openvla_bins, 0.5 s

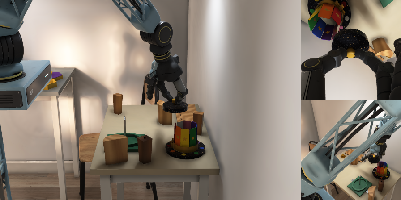R 86 -7 1421, 24 78 58, -70 -28 66, 15, tips 0 -20 175, 30 99 175, 0 18 177, -30 96 176. Camera 1462, -1 -94 -34

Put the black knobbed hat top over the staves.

155 156 98 129 130 128 0 128 128 128 128 128 128 128 128 128 128 128 128
